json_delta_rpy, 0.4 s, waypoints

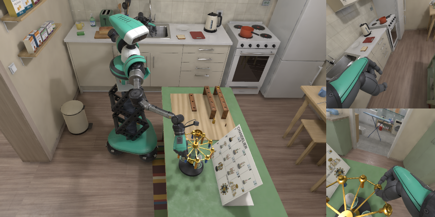R 165 -913 240, 30 -15 -94, -46 -89 -1, 5, tips 15 33 125, 16 61 125, 7 45 63, -10 43 56, -22 42 51. L 327 404 380, 13 -23 -97, -87 -50 0, 16, tips 15 -25 124, 15 -69 126, 6 -43 74, -10 -40 66, -22 -39 59. Base. Camera -218 -1558 1278, 24 69 -68, 95 -29 4

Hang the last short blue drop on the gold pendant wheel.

{"right": {"position": {"x": 0.1, "y": -0.1, "z": 0.0}, "rotation": {"roll": 0.1, "pitch": 0.7, "yaw": 0.0}, "grip": 0.20, "thumb": {"thumb_x": 0.0, "thumb_y": -10.0, "thumb_z": 0.0}, "index": {"index_x": 0.0, "index_y": 9.0, "index_z": 0.0}, "middle": {"middle_x": -1.0, "middle_y": -1.3, "middle_z": 8.7}, "ring": {"ring_x": 0.1, "ring_y": -1.5, "ring_z": 6.7}, "little": {"little_x": 0.9, "little_y": -2.2, "little_z": 6.5}}, "left": {"position": {"x": 0.2, "y": 0.4, "z": -0.2}, "rotation": {"roll": 0.2, "pitch": 0.1, "yaw": -0.1}, "thumb": {"thumb_x": -0.3, "thumb_y": 0.6, "thumb_z": 0.0}, "index": {"index_x": -0.7, "index_y": 0.1, "index_z": -0.4}, "middle": {"middle_x": -0.1, "middle_y": -0.2, "middle_z": 0.3}, "ring": {"ring_x": 0.0, "ring_y": 0.1, "ring_z": 0.0}, "little": {"little_x": 0.2, "little_y": -0.2, "little_z": 0.1}}, "base": {"forward": -0.2, "left": 0.3, "turn_left": 0.1}}
